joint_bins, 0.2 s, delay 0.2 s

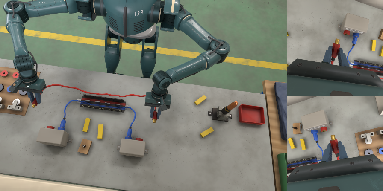R joints 104 63 -99 95 -98 72 -146, 561 -364 987, 45 -2 -90, -2 -100 1, 20. L joints 101 46 -95 102 -104 77 -122, 554 202 987, 45 0 -89, 1 -100 0, 20. Torso joints 341. Base. Camera 841 140 1919, -38 0 -93, -13 99 5

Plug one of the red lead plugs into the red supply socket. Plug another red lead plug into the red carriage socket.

123 123 127 122 125 123 131 1 122 122 127 112 126 120 117 0 128 128 128 128
